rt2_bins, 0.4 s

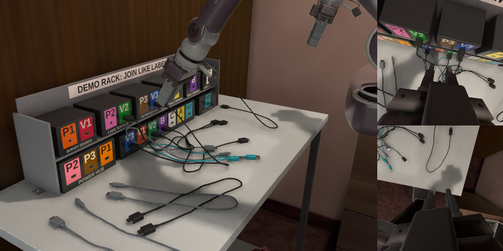R 331 -300 293, 27 11 -96, 35 -94 -1, 29. L 601 180 177, 52 1 -85, 3 -100 0, 29. Base. Camera 38 977 490, 48 -79 -38, -85 -52 1

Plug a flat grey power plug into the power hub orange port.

0 129 129 128 128 128 128 176 124 176 128 127 131 135 176 128 128 128
